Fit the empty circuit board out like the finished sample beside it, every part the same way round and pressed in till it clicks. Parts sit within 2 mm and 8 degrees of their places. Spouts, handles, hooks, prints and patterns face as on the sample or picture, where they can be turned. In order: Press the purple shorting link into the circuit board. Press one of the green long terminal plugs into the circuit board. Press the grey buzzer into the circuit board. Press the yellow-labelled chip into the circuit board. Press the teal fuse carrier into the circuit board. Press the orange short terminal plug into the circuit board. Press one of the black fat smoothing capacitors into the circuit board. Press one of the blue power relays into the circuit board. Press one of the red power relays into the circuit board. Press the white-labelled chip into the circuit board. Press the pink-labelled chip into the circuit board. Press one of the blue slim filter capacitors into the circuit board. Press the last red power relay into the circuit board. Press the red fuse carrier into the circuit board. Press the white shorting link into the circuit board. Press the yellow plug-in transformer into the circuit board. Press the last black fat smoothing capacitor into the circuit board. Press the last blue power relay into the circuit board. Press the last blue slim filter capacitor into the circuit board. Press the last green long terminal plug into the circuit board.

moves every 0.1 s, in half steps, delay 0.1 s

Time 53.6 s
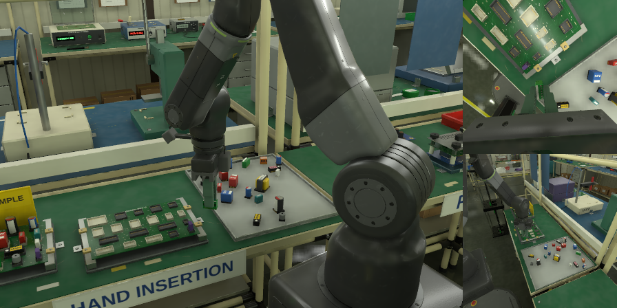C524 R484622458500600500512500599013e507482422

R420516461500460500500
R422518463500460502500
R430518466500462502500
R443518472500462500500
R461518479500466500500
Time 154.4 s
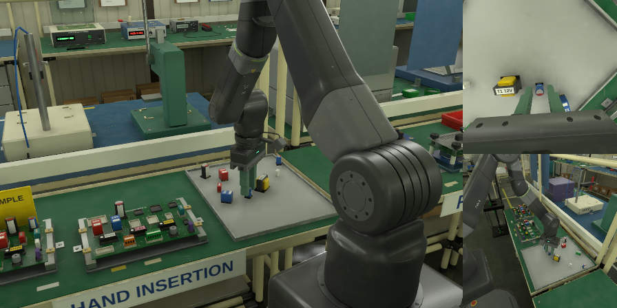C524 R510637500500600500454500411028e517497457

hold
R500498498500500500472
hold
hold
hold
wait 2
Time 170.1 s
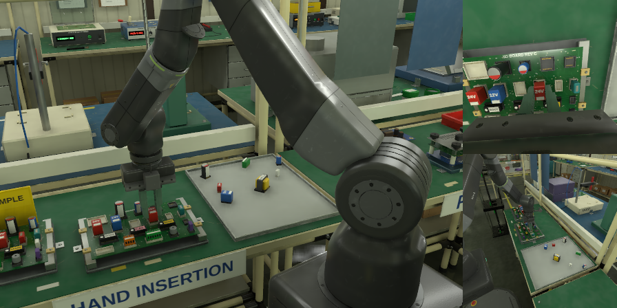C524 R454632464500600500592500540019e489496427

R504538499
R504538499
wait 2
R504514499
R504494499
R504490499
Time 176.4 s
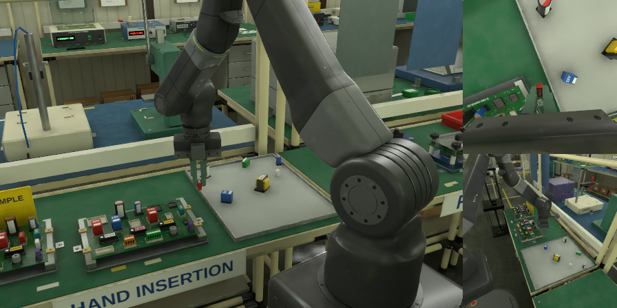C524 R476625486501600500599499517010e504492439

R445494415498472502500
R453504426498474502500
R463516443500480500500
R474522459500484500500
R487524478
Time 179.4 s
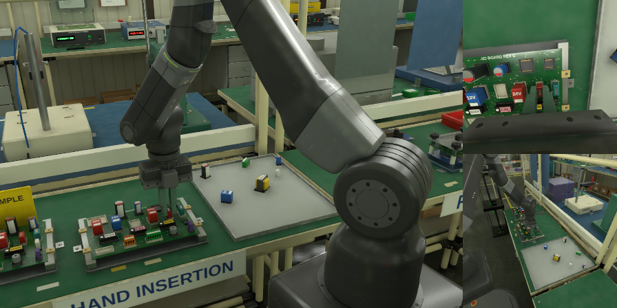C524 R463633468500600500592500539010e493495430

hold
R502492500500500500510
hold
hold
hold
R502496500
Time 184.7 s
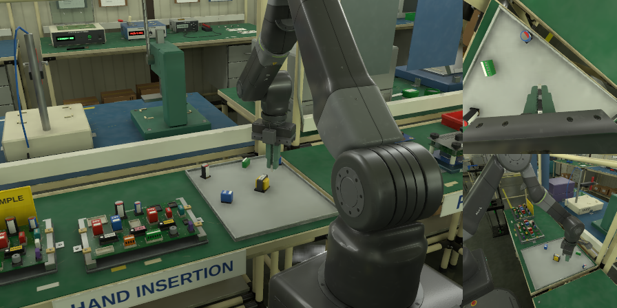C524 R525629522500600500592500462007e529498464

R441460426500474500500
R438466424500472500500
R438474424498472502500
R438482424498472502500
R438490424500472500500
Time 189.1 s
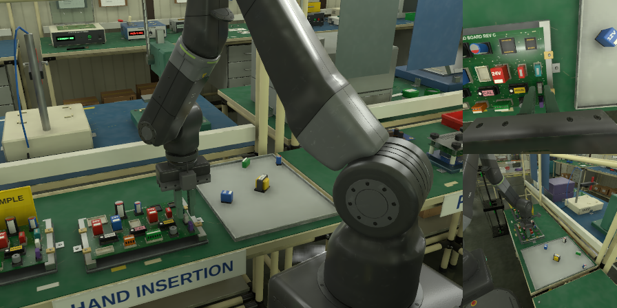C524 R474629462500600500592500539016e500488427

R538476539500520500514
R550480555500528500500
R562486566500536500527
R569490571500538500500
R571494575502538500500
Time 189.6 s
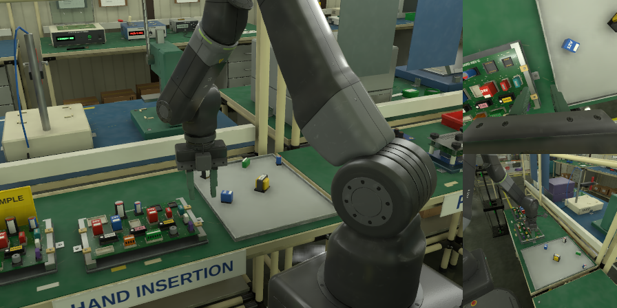C524 R487624476500600499599500515043e510486435

R571498575502540500500
R571502575500540500500
R571506575500540500500
R569510573502538498500
R567510569502538498500
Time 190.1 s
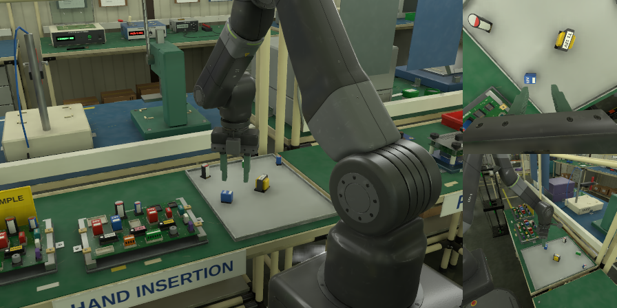C524 R506624496500600499598500479043e520489448

R560512562502534500500
R550514551500528500500
R536514537500520500500
R524514523502512500500
R512510512502506500500
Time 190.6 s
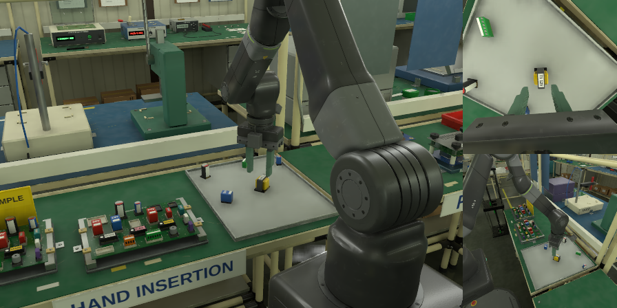C524 R519628510500600499589500454043e526494458

R505504503
hold
hold
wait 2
R499498496
R497498496
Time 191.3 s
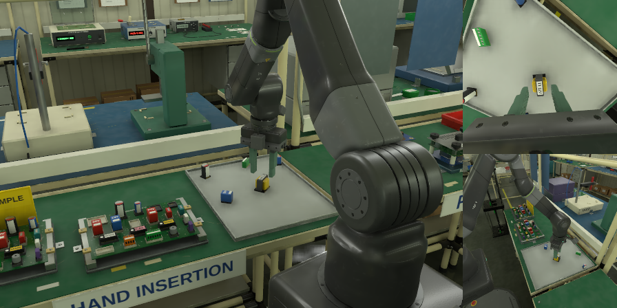C524 R520629511500600500588500453043e526494459

hold
hold
hold
R502510498
R502522500
R502528500
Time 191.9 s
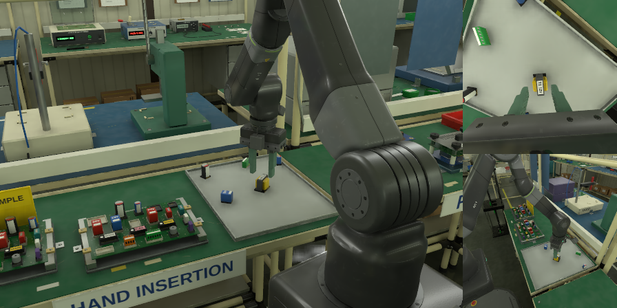C524 R520631511500600500588500453043e525496460

R500526498
R502520498
R500514498
hold
hold
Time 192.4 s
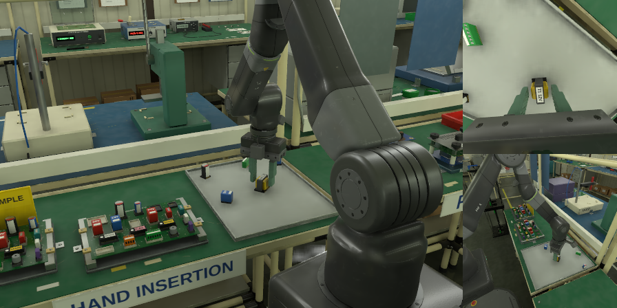C524 R520637511500600500588500453043e524499463

R502498498500500500460
R502498498500500500460
R500498498500500500460
R500498498
hold
R502500500500500500490
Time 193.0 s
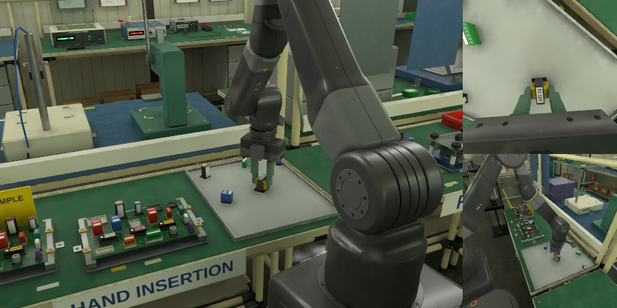C524 R520637511500600500588500453030e524499463

R502498498500500500490
R500492498500492500490
R495484497500484500500
R485476492500474500500
R474474486500464500500
R460472477500460500500
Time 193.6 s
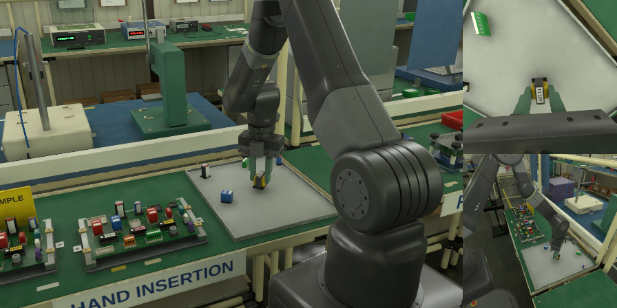C524 R517633509500600500596500470030e523496460

R449472471500462500500
R441472468500462500500
R437472467500460500500
R436472465500460500500
R436474465500462502500
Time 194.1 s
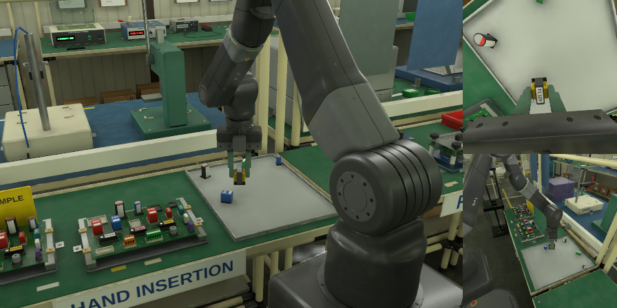C524 R501626501501600500600499507030e517491450

R437474467500462502500
R439476466500460500500
R439476466500460500500
R437476467500462500500
R437478467500462500500
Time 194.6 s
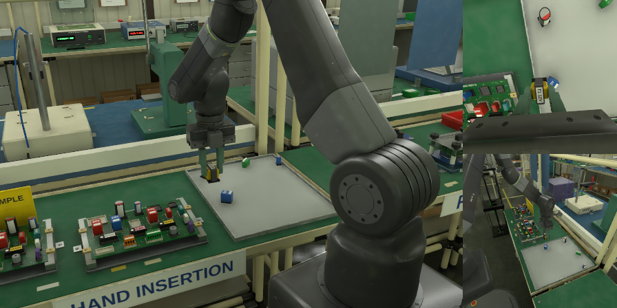C524 R484619493500600500591500542030e510489441

R437482467500462502500
R439484466498460502500
R439484466500460500500
R439486466500462500500
R437488467500462500500
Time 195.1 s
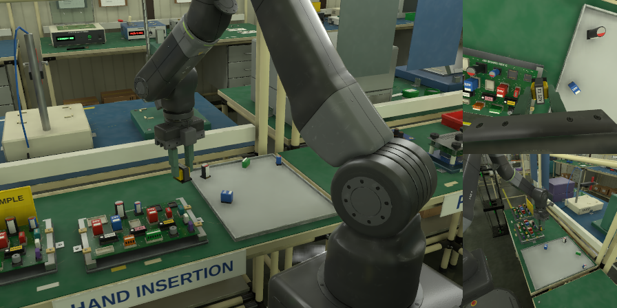C524 R466615484500600500570500572030e504489434

R439490466500462500500
R439492466500460502500
R439494466500460502500
R439498466498462500500
R439502466500462500500
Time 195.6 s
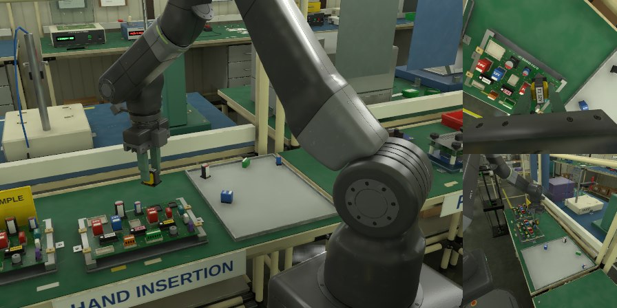C524 R449614476500600500539500592030e496491428

R439506466500462500500
R439506466500460502500
R439510466500460502500
R441514468500462500500
R443518470500462500500
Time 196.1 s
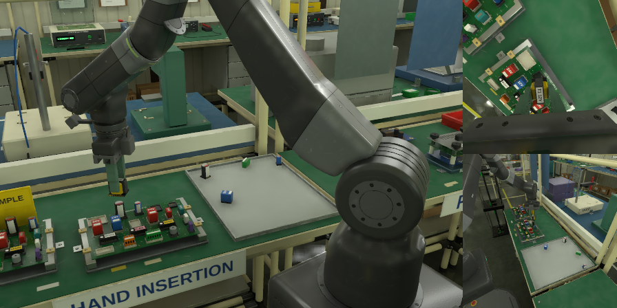C524 R432617467500600500504500600030e487497424

R452522475498462502500
R463526479498460502500
R476526487500462500500
R487526492500464500500
R495526495500472502500
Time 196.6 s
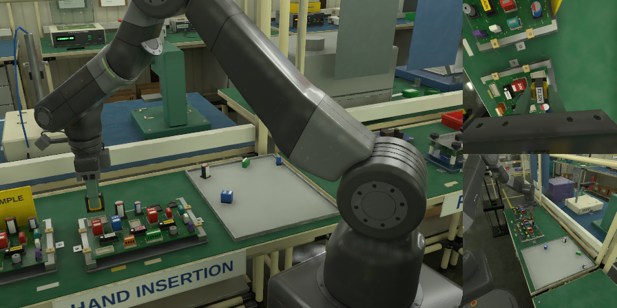C524 R422624463501600500469501595030e479505422

R500522498500482502500
R504516499500490500500
R504510501
hold
R502498500
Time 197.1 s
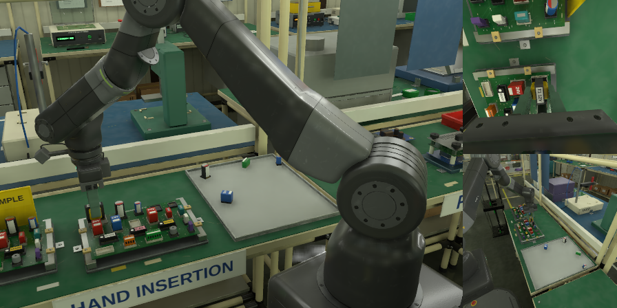C524 R422629463500600500460500592030e477507423

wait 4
R504496501
hold
hold
R504498499
hold
hold
R504502499
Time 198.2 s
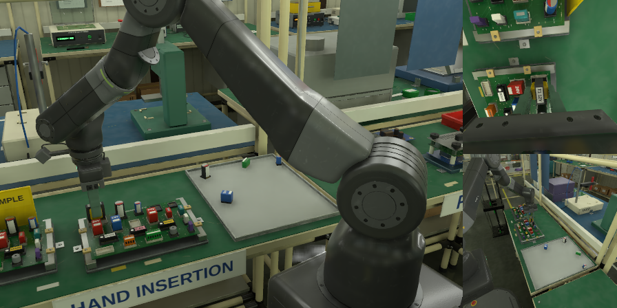C524 R422629463500600500460500592030e478507423

R504508497
R504512497
R502514500
R502520500
R502530500
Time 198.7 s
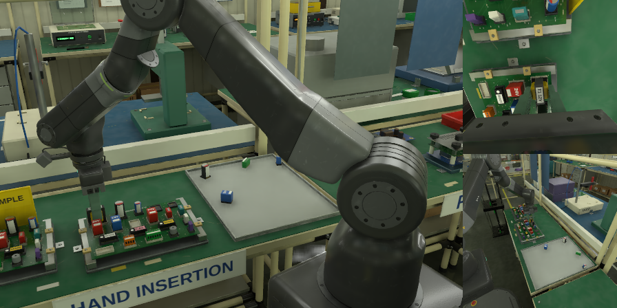C524 R423631463500600500460500592030e476508424

R502538500
R504544499
hold
R504544499
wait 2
R504516499
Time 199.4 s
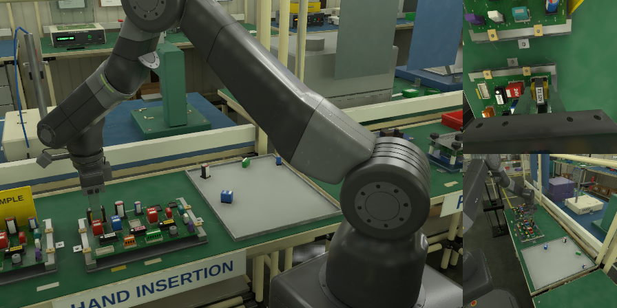C524 R422631463500600500460500592030e476509424

R504494499
R504488499
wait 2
R502488500500500500510
R502488500500500500509
hold
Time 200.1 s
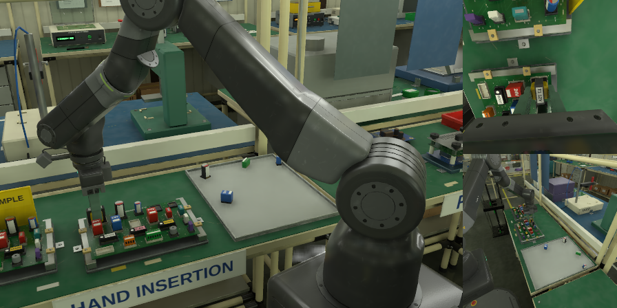C524 R422631463500600500460500592030e477508423

hold
hold
hold
R504496499
R504484499
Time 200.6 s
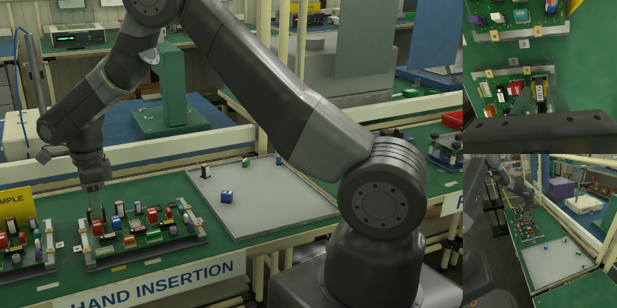C524 R422630463500600500460500592039e477507423

R507474503
R514470510500498500500
R524472525500496500500
R538474541500492500500
R553480557500490500496
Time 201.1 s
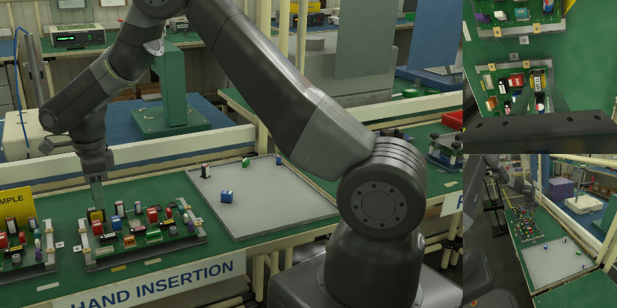C524 R426623467500600500458500591039e482502425

R565484571500488500500
R570488579500486500495
R570494581500486500500
R570498581500486500500
R572502580500486500500
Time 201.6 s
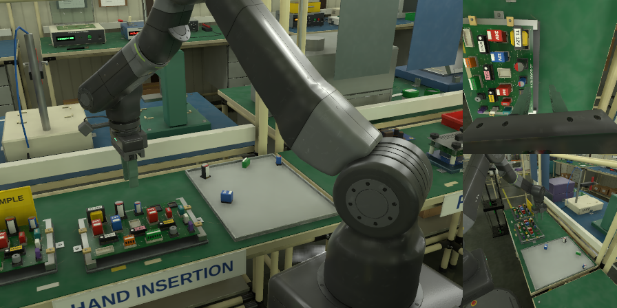C524 R443620486500600500448500585034e491500437

R572504580502486500500
R572508580502486500500
R572510580500486500500
R572512580500486500500
R570512579502486500500
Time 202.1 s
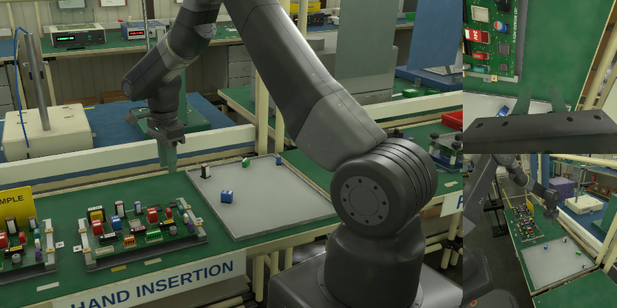C524 R462622508500600499437500577034e500503450

R568514577502488500500
R560516568500488500500
R551516557500490500500
R536516541502492500500
R524514525
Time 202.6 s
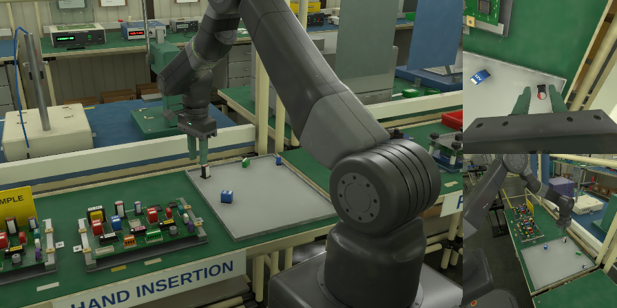C524 R478627526500600499429500570034e506508462

R514510512
hold
R500498500500500500500
hold
hold
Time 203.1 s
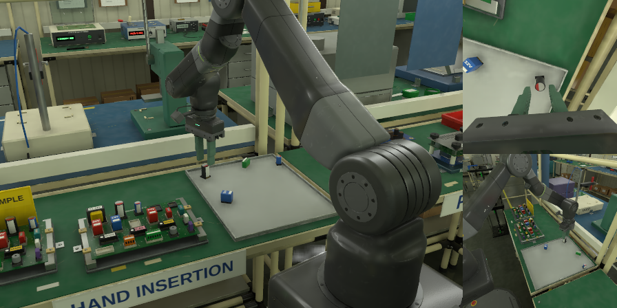C524 R481629529500600500428500569034e507510463

hold
hold
R500498498
hold
R500500498
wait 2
R502514498
R502530498500498500500
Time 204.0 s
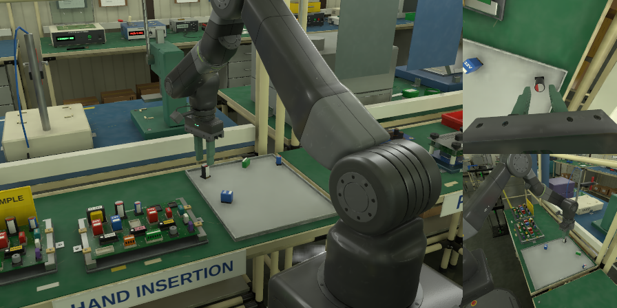C524 R480629529500600500428500569034e506510463

R500532498
R500522498
R502510498
R502502498
hold
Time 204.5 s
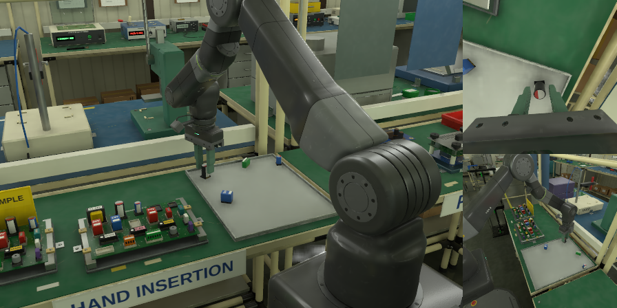C524 R480635528500600500427500569034e505513465

R500498498500500500466
hold
hold
hold
hold
hold
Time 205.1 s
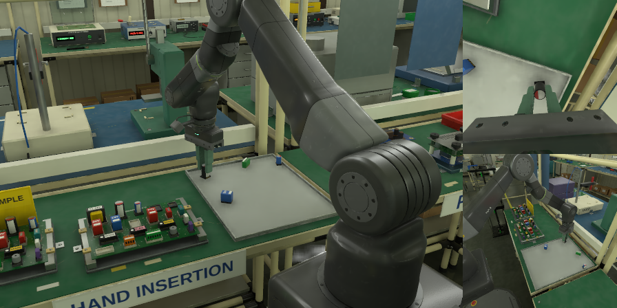C524 R480635528500600500427500569020e505513465

R502496498
R499484490500502500500
R493470481500504500500
R482462462500508500500
R474464445500512500500
R465468428500516500500
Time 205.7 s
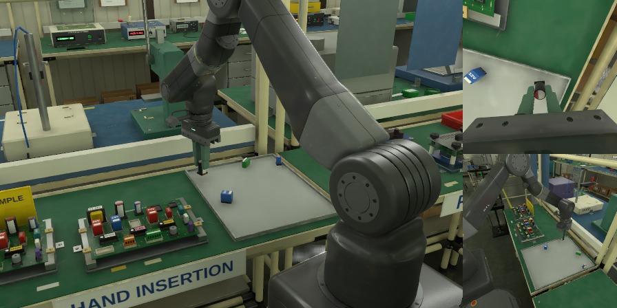C524 R477629521500600500431500573020e504507459

R462474417500518500500
R459480413500518500500
R459484413500520500500
R459490411500520500500
R459494411498520500500
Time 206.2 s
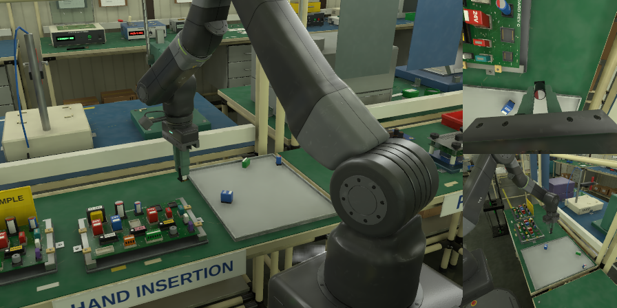C524 R465624499500600501445500584020e500498444

R459500415498518500500
R462504421500518500500
R468508432500514500500
R476510445498512500500
R484514462498508500500
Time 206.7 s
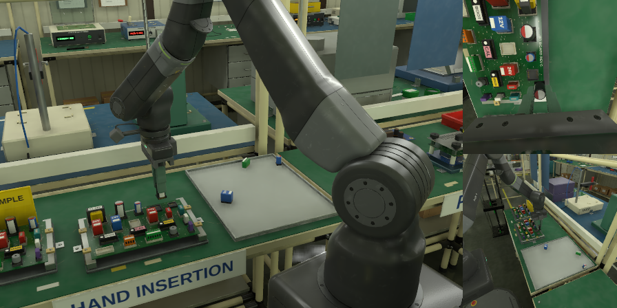C524 R455625479500600500458500591020e494496434

R493514477500504500500
R498508488500502502500
hold
hold
hold
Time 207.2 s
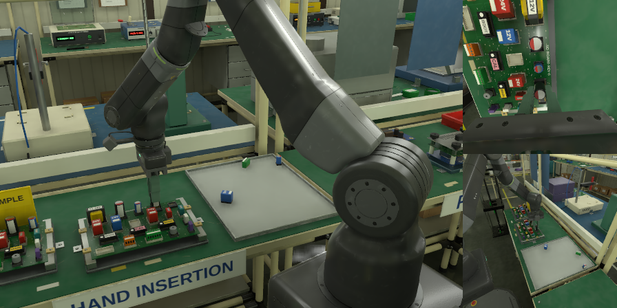C524 R454628476500600500460500592020e492497432

hold
hold
R502498502
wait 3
R502504500
R502510500500498500500
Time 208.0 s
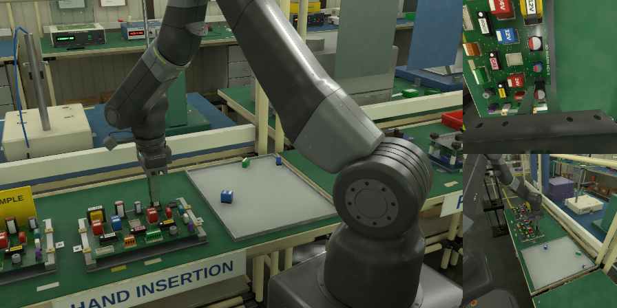C524 R454628476500600500460500592020e492497433

R500512500
R502514500
R502518498
R502526500
R502534500
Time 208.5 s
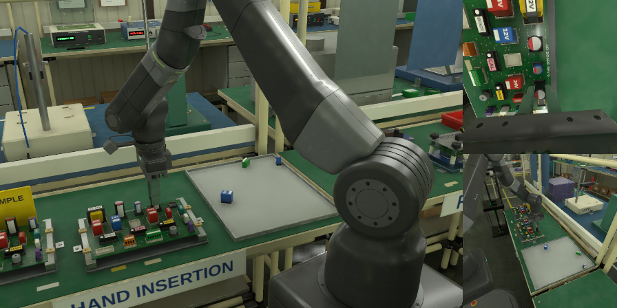C524 R454630476500600500460500591020e491498434

R502536500
R502538500
hold
hold
hold
R502514500
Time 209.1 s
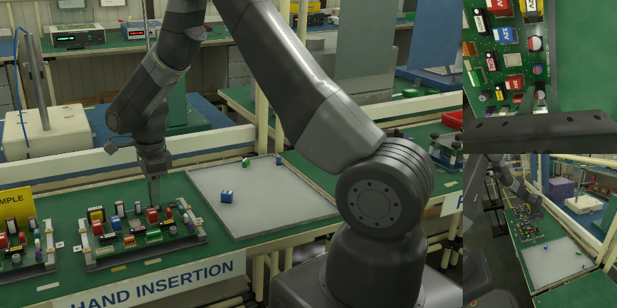C524 R454630476499600500460500591021e491499434

R502494500
R502490500
hold
R502488500
hold
R502488500500500498510
hold
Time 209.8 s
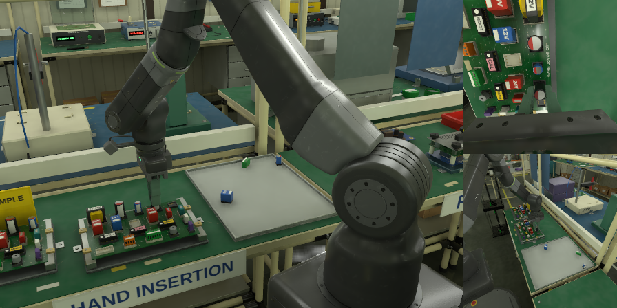C524 R454630476500600500460500592020e491498433

hold
hold
R506496499
R510488503500504500500
R521472507500508500500
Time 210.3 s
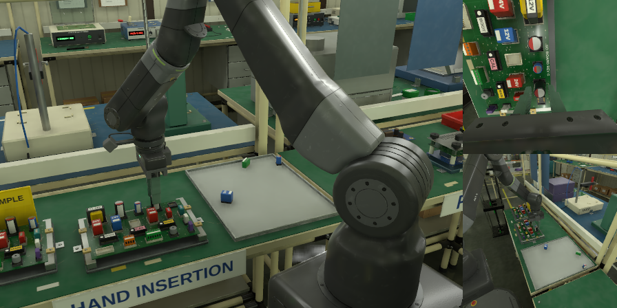C524 R454628477500600500460500592030e492497433

R539468515500516500500
R555476520500524500500
R571488528500530500500
R582498535500536500500
R586508536500538500500
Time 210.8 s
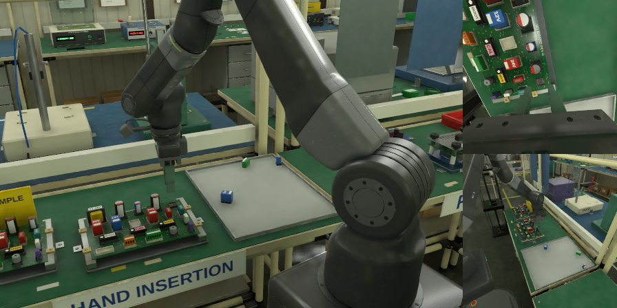C524 R467623482500600500479500598030e502491436

R588514536500538500500
R586520534500538500500
R582522533500536500500
R569524528500530498500
R554522523500524498500
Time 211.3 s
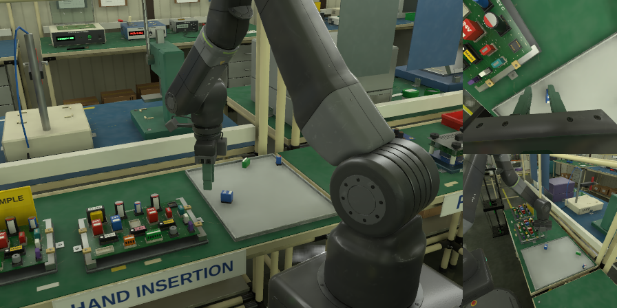C524 R489628491499600500514500599030e510492445

R536518513500516500500
R523512507502510500500
R511506505
hold
hold
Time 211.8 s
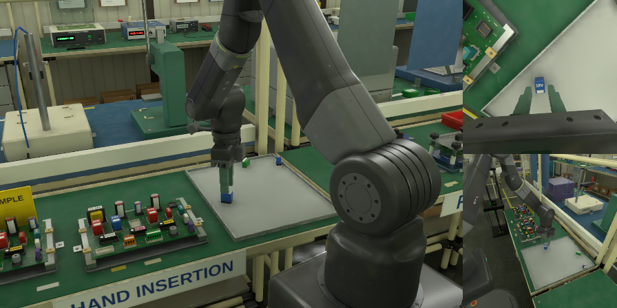C524 R497631494500600500525500597030e512493449

hold
hold
R502514498
R501530496
R500530498
R500518498
